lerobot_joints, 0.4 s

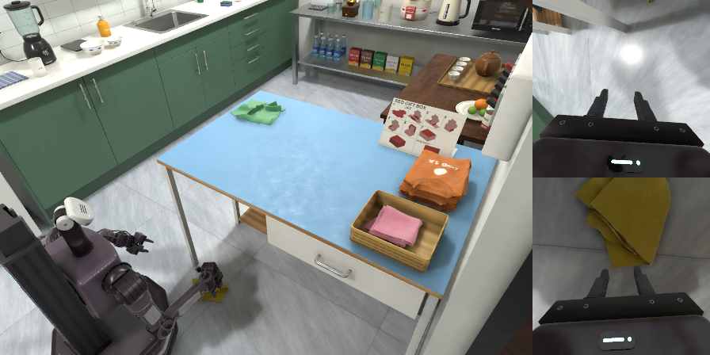R joints 2 3 -1 85 -34 -84 -66, 459 -191 79, 5 1 -100, 98 19 5, 45. L joints -27 54 -10 134 -25 -58 -15, 393 235 230, 58 0 -82, -82 0 -58, 47. Torso joints 121. Base. Camera -196 -1137 1739, 60 49 -63, 60 -80 -6
{"right_j1.pos": 2.5, "right_j2.pos": 3.0, "right_j3.pos": -1.4, "right_j4.pos": 85.5, "right_j5.pos": -34.0, "right_j6.pos": -83.8, "right_j7.pos": -65.9, "right_grip.pos": 41, "left_j1.pos": -26.7, "left_j2.pos": 53.6, "left_j3.pos": -9.5, "left_j4.pos": 133.6, "left_j5.pos": -25.3, "left_j6.pos": -57.8, "left_j7.pos": -15.0, "left_grip.pos": 43, "t1.pos": 121.2, "forward.pos": 0.0, "left.pos": 0.0, "turn_left.pos": 0.0}

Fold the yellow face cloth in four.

{"right_j1.pos": 6.3, "right_j2.pos": 3.4, "right_j3.pos": -3.6, "right_j4.pos": 78.4, "right_j5.pos": -32.8, "right_j6.pos": -83.0, "right_j7.pos": -66.1, "right_grip.pos": 41, "left_j1.pos": -26.7, "left_j2.pos": 53.6, "left_j3.pos": -9.5, "left_j4.pos": 133.6, "left_j5.pos": -25.2, "left_j6.pos": -57.7, "left_j7.pos": -15.1, "left_grip.pos": 43, "t1.pos": 121.2, "forward.pos": 0.0, "left.pos": 0.0, "turn_left.pos": 0.0}
